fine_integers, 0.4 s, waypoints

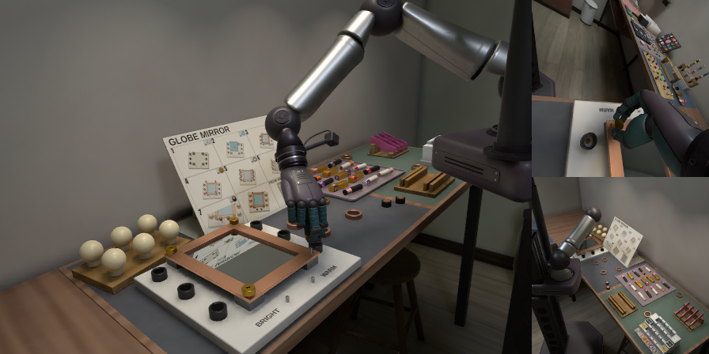R 56 499 88, 0 0 -100, -100 -3 0, 15, tips 14 31 124, 23 60 125, 6 62 125, -10 43 56, -22 42 51. Base. Camera -599 739 436, 93 -22 -31, -24 -97 -6
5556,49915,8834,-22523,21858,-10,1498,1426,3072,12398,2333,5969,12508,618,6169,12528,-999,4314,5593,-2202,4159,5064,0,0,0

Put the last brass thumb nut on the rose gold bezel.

4710,50303,8435,-22745,21629,-19,39,1665,4988,11786,2193,4981,12194,578,5195,12110,-1022,4257,5570,-2134,4174,5134,-4,8,0
